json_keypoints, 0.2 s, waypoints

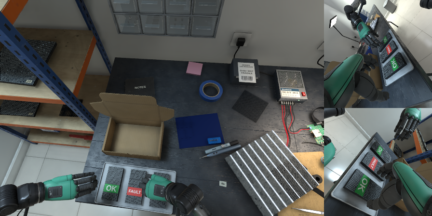R 404 -128 65, 20 -1 -98, 3 100 0, 75, tips 15 2 124, 21 92 125, 4 91 125, -12 92 122, -28 94 108. L 388 142 112, 39 -12 -91, -6 99 -16, 75, tips 15 -2 124, 21 -92 125, 4 -92 125, -13 -92 122, -27 -94 108. Base. Camera 350 -191 862, 44 10 -89, 11 -99 -5
{"right": {"points": [380.1, -127.6, 182.8, 402.5, -175.5, 65.2, 405.5, -81.0, 65.2], "thumb": [15.1, 1.9, 124.2], "index": [21.0, 91.6, 125.2], "middle": [4.0, 91.4, 125.3], "ring": [-12.5, 92.3, 121.7], "little": [-28.0, 93.7, 107.6]}, "left": {"points": [340.6, 156.6, 221.6, 384.9, 188.7, 104.8, 390.9, 95.4, 119.8], "thumb": [15.4, -2.2, 124.3], "index": [21.0, -91.8, 125.1], "middle": [4.0, -91.9, 125.3], "ring": [-12.5, -92.2, 121.6], "little": [-27.2, -93.6, 107.6]}, "base": [0.0, 0.0, 0.000]}

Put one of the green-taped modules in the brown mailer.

{"right": {"points": [380.2, -127.6, 182.9, 402.6, -175.5, 65.2, 405.6, -81.0, 65.3], "thumb": [15.1, 1.4, 124.8], "index": [21.0, 92.2, 125.7], "middle": [4.0, 91.5, 125.3], "ring": [-12.5, 92.1, 121.7], "little": [-28.0, 93.7, 107.7]}, "left": {"points": [347.8, 143.5, 219.0, 389.8, 177.4, 101.8, 394.5, 83.8, 114.6], "thumb": [15.4, -2.0, 124.3], "index": [21.0, -92.1, 125.8], "middle": [4.0, -91.4, 125.3], "ring": [-12.5, -92.1, 121.6], "little": [-27.1, -93.7, 107.7]}}
